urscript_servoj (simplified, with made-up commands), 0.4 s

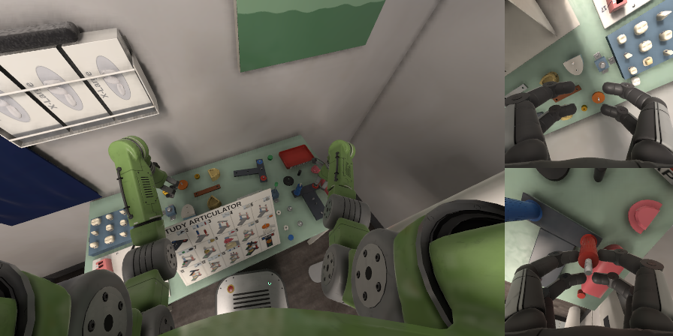R joints 26 9 46 28 31 -100 49, 517 -408 867, 0 0 -100, 72 -70 0, 20, tips 18 -18 131, 18 18 131, -18 12 129, -18 -12 129. L joints 14 -12 60 66 117 152 -3, 476 297 1017, 0 0 -100, 26 97 0, 35, tips 18 25 131, 18 -26 130, -18 -26 130, -18 26 131. Torso joints 839. Base. Head -7 56. Camera 105 -9 1674, 56 -7 -83, -12 -99 0
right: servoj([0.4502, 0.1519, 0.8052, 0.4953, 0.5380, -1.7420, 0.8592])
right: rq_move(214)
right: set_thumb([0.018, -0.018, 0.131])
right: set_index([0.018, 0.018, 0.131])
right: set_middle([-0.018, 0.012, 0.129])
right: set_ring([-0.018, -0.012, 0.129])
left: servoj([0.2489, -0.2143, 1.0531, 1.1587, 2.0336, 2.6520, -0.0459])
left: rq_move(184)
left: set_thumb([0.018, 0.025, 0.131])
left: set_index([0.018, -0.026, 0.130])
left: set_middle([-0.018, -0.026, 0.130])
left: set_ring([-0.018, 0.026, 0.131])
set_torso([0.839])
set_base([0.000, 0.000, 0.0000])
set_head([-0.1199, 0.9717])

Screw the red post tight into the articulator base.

right: servoj([0.4258, 0.0750, 0.9378, 0.4123, 0.5197, -1.7065, 1.7413])
right: rq_move(246)
right: set_thumb([0.018, -0.010, 0.127])
right: set_index([0.018, 0.004, 0.124])
right: set_middle([-0.018, 0.004, 0.125])
right: set_ring([-0.018, -0.004, 0.125])
left: set_middle([-0.018, -0.025, 0.130])
set_base([0.000, 0.000, -0.0001])
